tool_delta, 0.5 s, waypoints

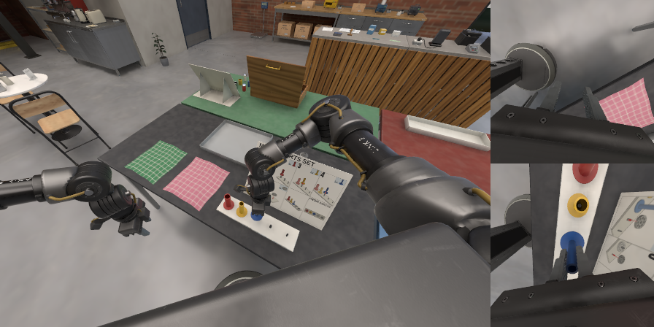R 52 665 292, 1 100 0, 10 0 100, 17. L -373 626 210, 0 100 0, -25 0 97, 42. Base. Head -14 50. Camera 796, 0 77 64, 100 0 0

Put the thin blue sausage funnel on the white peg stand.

R501501509500500500493 L501500500500500500500 B500500500 E500500
